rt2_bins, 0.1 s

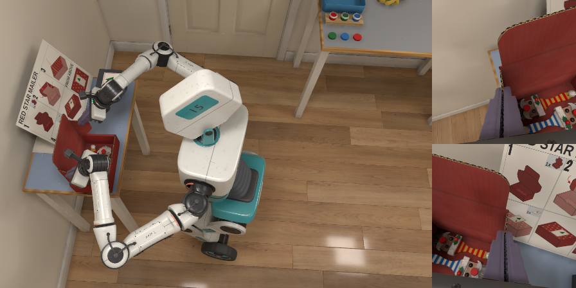R 589 -4 1005, 59 23 -77, 36 -93 0, 2. L 546 221 999, 63 1 -78, 1 -100 0, 2. Base. Camera -94 623 2422, 8 -42 -90, -97 -24 2

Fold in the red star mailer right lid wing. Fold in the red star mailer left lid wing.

0 123 129 126 128 128 115 255 124 125 126 128 129 142 255 128 128 128
